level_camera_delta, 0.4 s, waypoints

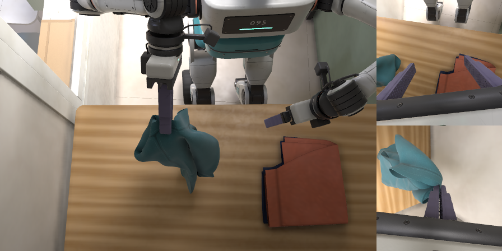R -46 682 176, -3 73 -68, -12 -68 -72, 3. L 286 903 260, -17 98 12, 94 13 30, 117. Base. Camera 1193, 0 97 25, 100 0 0

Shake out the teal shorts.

R499511504512516492499 L475494497513478516493 B500500500
